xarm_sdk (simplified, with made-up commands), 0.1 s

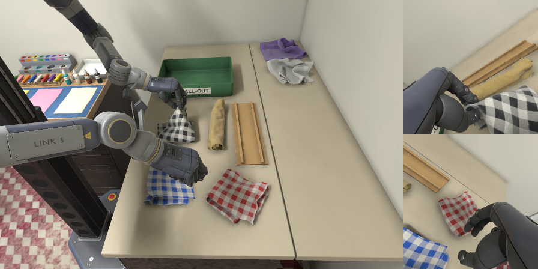R 512 -251 127, -1 10 -99, 100 6 -1, 32, tips 15 23 125, 24 70 126, 6 70 125, -10 41 66, -22 40 59. L 461 88 88, 42 -2 -91, -91 -7 -41, 0, tips 14 -34 125, 24 -48 125, 6 -50 125, -10 -43 56, -22 -42 51. Base. Camera 602 -631 641, -8 71 -70, 100 4 -7
right.set_servo_cartesian([511.9, -250.8, 126.8, -179.7, -6.0, 93.4])
right.set_gripper_position(286)
right.move_thumb(15.0, 22.8, 124.8)
right.move_index(24.0, 69.9, 125.6)
right.move_middle(6.0, 70.4, 125.4)
right.move_ring(-9.7, 40.6, 65.5)
right.move_little(-21.5, 39.6, 59.0)
left.set_servo_cartesian([460.6, 88.4, 88.1, -155.5, -2.5, -86.9])
left.set_gripper_position(0)
left.move_thumb(14.1, -33.8, 124.6)
left.move_index(23.6, -47.5, 124.8)
left.move_middle(6.4, -50.0, 125.3)
left.move_ring(-10.2, -43.1, 56.0)
left.move_little(-22.2, -41.7, 50.7)
base.move(0.0, 0.0, 0.0)

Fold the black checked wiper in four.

right.set_servo_cartesian([511.9, -250.9, 126.8, -179.7, -6.0, 93.4])
right.set_gripper_position(284)
right.move_thumb(15.4, 22.1, 124.1)
right.move_index(24.0, 69.8, 125.6)
right.move_middle(6.0, 70.9, 125.6)
right.move_ring(-9.7, 40.6, 65.7)
right.move_little(-21.4, 39.6, 59.0)
left.set_servo_cartesian([464.9, 87.9, 81.6, -155.2, -3.0, -86.5])
left.move_thumb(17.3, -53.3, 118.2)
left.move_index(20.9, -39.6, 121.8)
left.move_middle(5.4, -41.5, 120.8)
left.move_ring(-10.8, -42.7, 55.6)
left.move_little(-21.8, -41.7, 50.6)
